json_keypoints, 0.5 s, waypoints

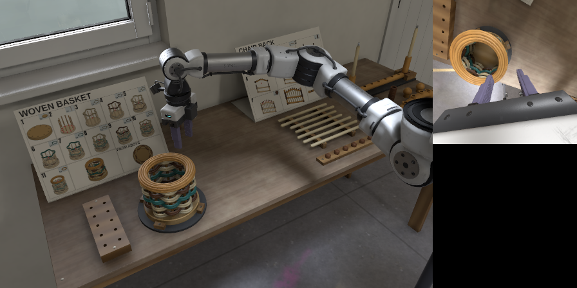R 814 122 219, 0 -1 -100, 17 -99 1, 50. Base. Camera 229 740 813, 49 -64 -59, -82 -58 -5
{"arm": {"points": [813.6, 122.4, 338.8, 807.7, 156.4, 218.6, 819.7, 87.1, 219.0]}, "base": [0.0, 0.0, 0.000]}

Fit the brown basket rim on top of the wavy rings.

{"arm": {"points": [751.1, 109.0, 377.1, 745.2, 143.5, 257.0, 756.5, 74.1, 257.2]}, "base": [0.1, -0.1, 0.000]}
